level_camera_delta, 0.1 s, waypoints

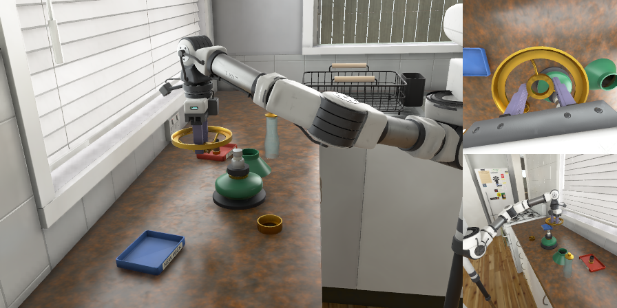R -87 354 997, -1 100 0, 12 0 99, 51. Base. Camera 513, -1 36 93, 100 4 0

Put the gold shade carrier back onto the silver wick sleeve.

R548476514500503499487 B500500500
